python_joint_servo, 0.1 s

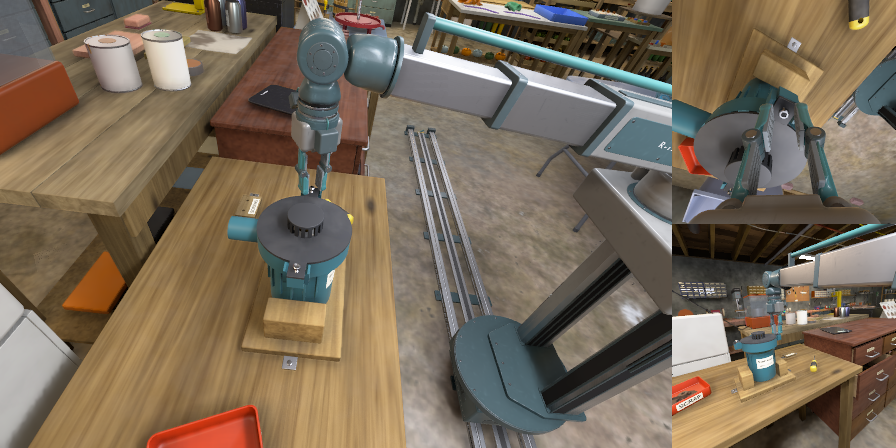R joints -5 97 151 151 0 -97 -115, 804 66 239, 0 0 -100, -86 -51 0, 22. Torso joints 674. Base. Camera 777 561 607, -4 -73 -69, -99 -5 11
arm.servo_j([-0.087, 1.699, 0.151, 0.151, -0.001, -1.697, -2.015])
arm.gripper.move(0.022)
torso.move(0.674)
base.move(0.000, 0.000, 0.000)

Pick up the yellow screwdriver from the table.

arm.servo_j([-0.085, 1.722, 0.152, 0.152, -0.001, -1.720, -2.026])
arm.gripper.move(0.055)
